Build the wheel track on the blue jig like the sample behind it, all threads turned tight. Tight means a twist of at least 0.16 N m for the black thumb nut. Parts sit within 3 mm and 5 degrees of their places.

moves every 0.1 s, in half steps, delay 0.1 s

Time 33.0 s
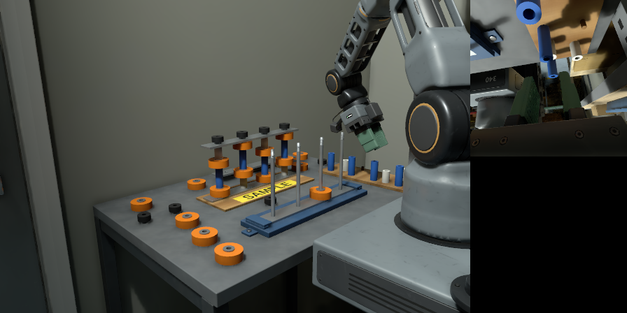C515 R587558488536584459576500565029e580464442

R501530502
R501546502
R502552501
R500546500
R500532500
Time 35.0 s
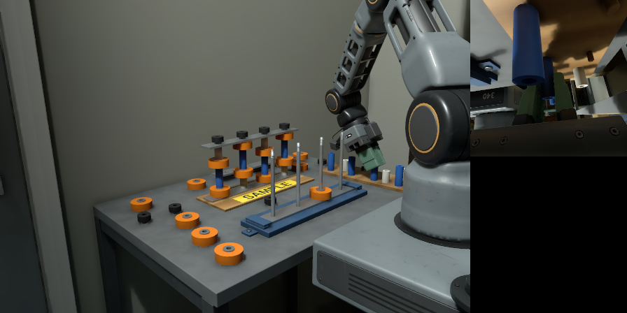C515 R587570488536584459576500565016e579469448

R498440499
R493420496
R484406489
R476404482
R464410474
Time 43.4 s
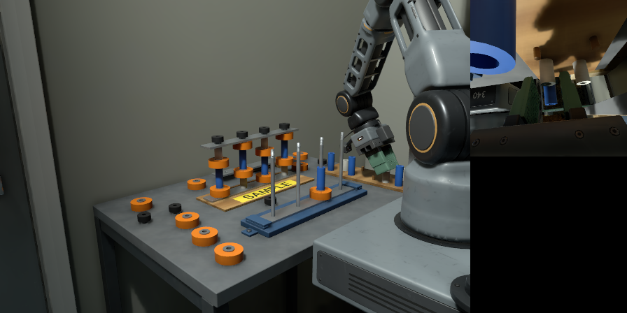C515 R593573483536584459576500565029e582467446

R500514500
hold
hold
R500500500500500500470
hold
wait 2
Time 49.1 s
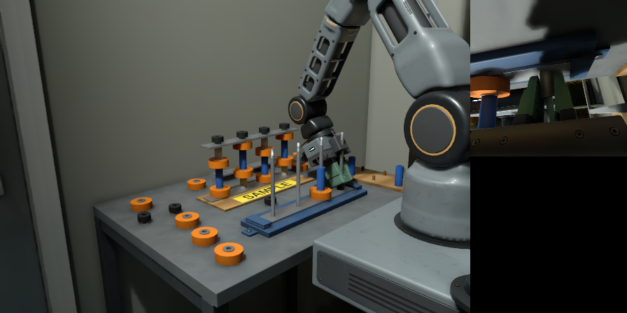C515 R560573465536584459576500565016e566465438

hold
hold
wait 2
R500478500
R500456500
R501434498
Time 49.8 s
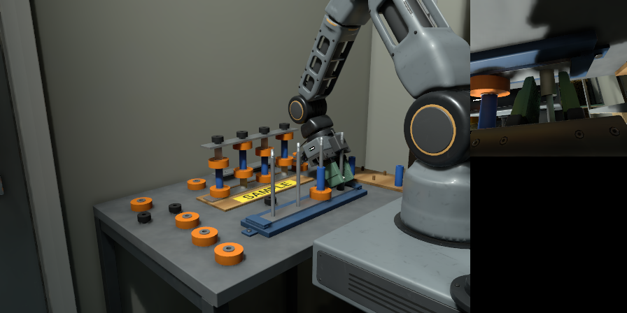C515 R560571465536584459576500565027e567464437

R500422500
R499406502
R500398500500498500500
R502392501500494500500
R503396503500490500500
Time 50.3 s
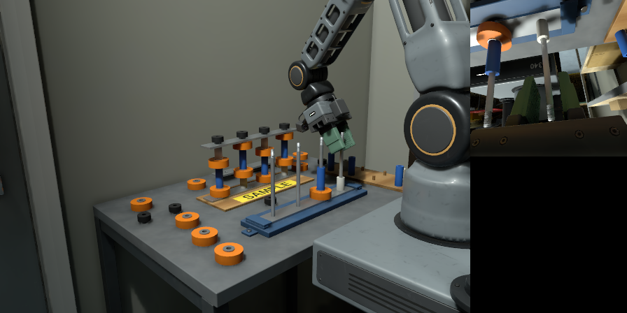C515 R560550465535584460575500566027e573456425

R510410507498490499500
R522432511498490499500
R546472522498490499500
R567508533500488500500
R578540538500486500500
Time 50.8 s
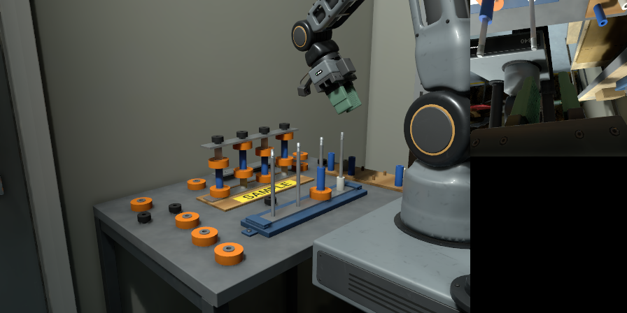C515 R565530467539584463569500572027e578453416

R578558538501482498500
R578568538501482498500
R576572540500482500500
R576574538500484500500
R574574537501484498500
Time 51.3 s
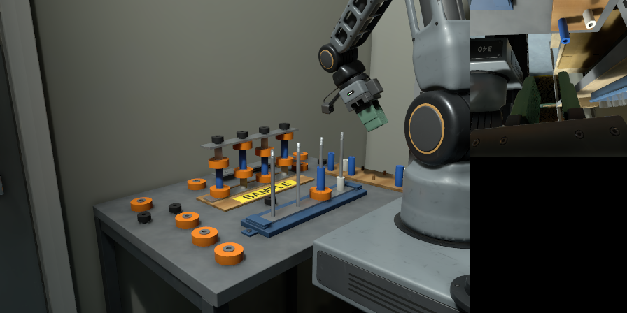C515 R585544477543584468558501581027e580455424

R571568534502486499500
R564562532502490501500
R551550526500492500500
R534536519
R516518509
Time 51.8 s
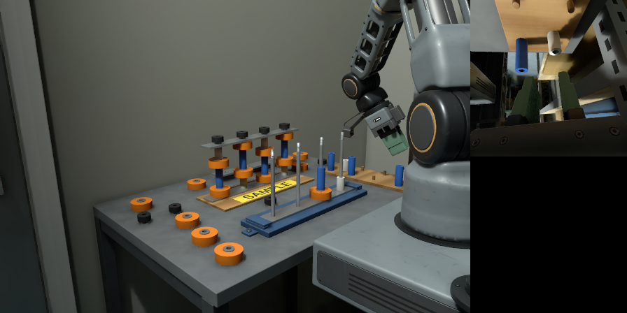C515 R602560486547584473550501587027e584461437

R505506504
hold
hold
R500514500
R500530500
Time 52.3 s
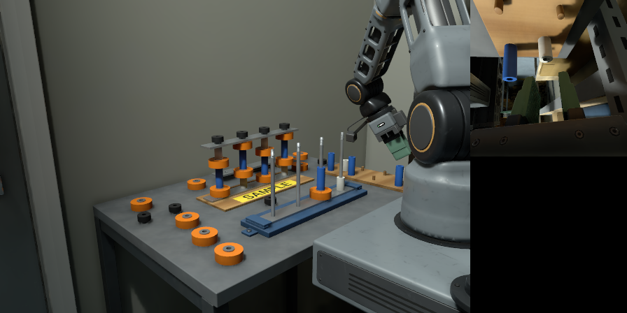C515 R604563487547584473549500587027e584462439

R501546502
R501552502
R500544500
R500530500
R500516500
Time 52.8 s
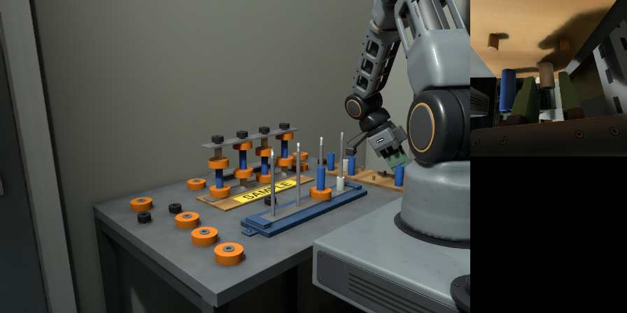C515 R605573487547584473549500587027e584467446

hold
hold
R500498500502498501473
hold
R500500500500500500500
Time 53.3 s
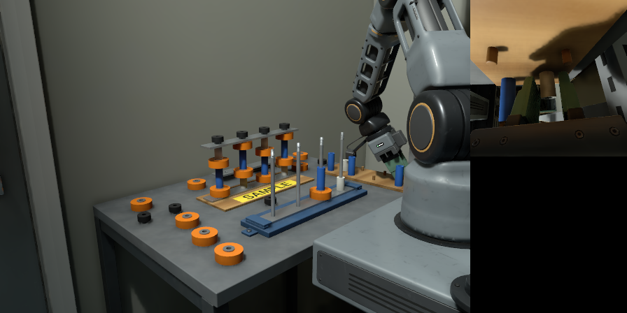C515 R605575487547584474549500587027e584468447

hold
hold
hold
hold
hold
R500484500
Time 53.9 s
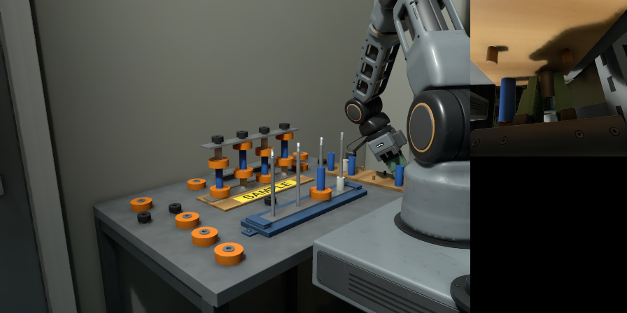C515 R605575487547584474549500587016e584468447

R498464499
R495436496500502500500
R488414492500504500500
R474402484500508500500
R459406477500510500500
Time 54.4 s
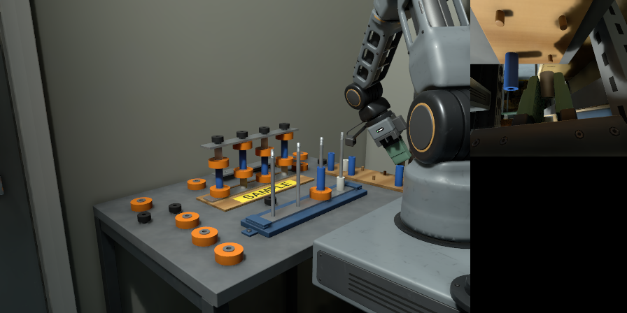C515 R604563487547584473550500587016e584462439

R443418468498510499500
R429430460498510499500
R418444452498512499500
R413456449498514499500
R409468448499514502500
